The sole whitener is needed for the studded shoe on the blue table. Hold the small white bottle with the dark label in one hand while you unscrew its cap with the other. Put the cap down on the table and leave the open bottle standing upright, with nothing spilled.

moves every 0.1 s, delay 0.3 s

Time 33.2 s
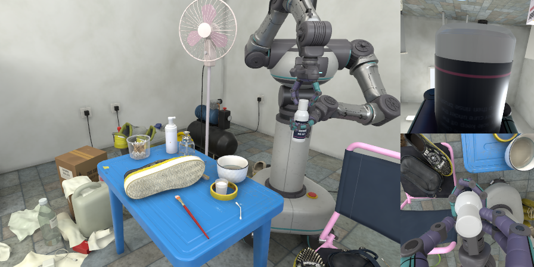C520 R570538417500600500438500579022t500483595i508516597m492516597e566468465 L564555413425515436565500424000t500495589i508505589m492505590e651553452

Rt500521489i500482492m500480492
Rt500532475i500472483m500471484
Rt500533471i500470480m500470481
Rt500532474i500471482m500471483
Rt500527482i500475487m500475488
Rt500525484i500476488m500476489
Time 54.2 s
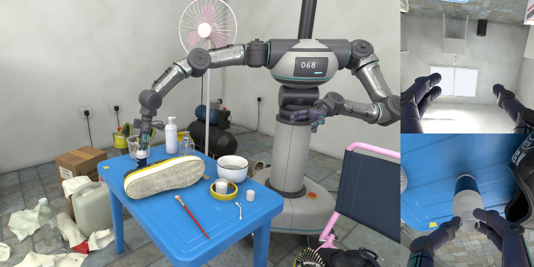C520 R448588454477597490546502411010t500490595i508511596m492512596e497518486 L573553420425514436565500424051t500531596i508469597m492469597e660554455

Rt500501500i500499500m500499500
Rt500499500i500501500m500501500
hold
Ri500501500m500501500
Rt500500499i500502500m500501500
Rt500495500i500506500m500505500
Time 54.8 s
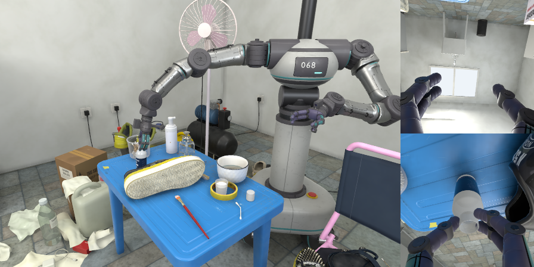C520 R448588454477597490546502411014t500487596i508512596m492514597e497518486 L573553420425514436565500424051t500531596i508469597m492469597e660554455

Rt500489500i500509501m500509500
Rt500487501i500511501m500511500
R500499500i500509500
hold
Ri500503500
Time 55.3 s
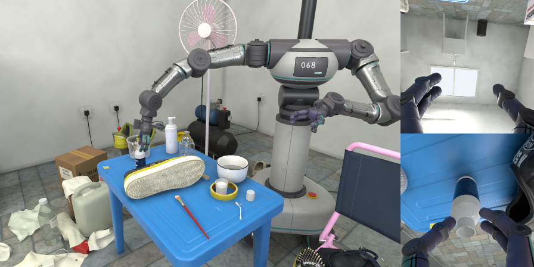C520 R448588455477597490546502411031t500478596i508521597m492521597e497518486 L573553420425514436565500424051t500531596i508469597m492469597e660554455

hold
hold
R500498500
R500495500
R501489501
R502483502500500501500
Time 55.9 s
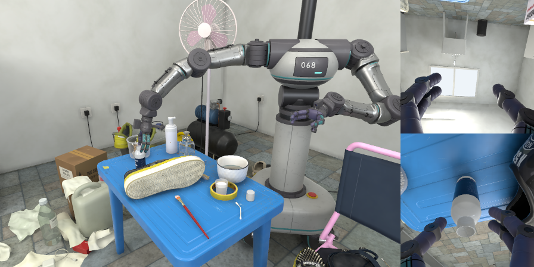C520 R448588454477597490546502411041t500474596i508526597m492526597e497518486 L573553420425514436565500424051t500531596i508469597m492469597e660554455

R506480504499500502500e492481525
R511480507498500503500e491488540
R516482508497499504500e494505552 L500500501
R521483508496498506500e502529558
R523482510495499508500e508541553
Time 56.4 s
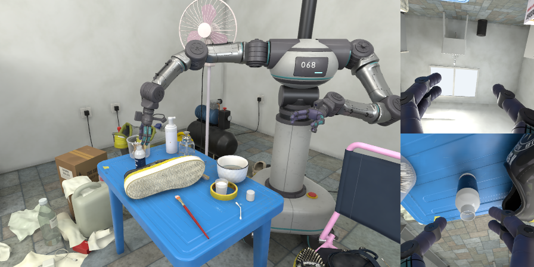C520 R450579456475596489546502411041t500473596i508526597m492526597e494511497 L573553420425514436565500424051t500531596i508469597m492469597e660554455

R520484509495500508500e511533537
R513488509497500506500
R507494504499500503500
R502498502
R500500501500500501500
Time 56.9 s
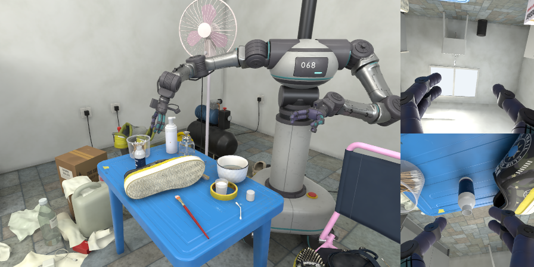C520 R460571461464591481547500412041t500473596i508526597m492526597e497525520 L573553420425514436565500424051t500531596i508469597m492469597e660554455

R500500500
hold
hold
hold
hold
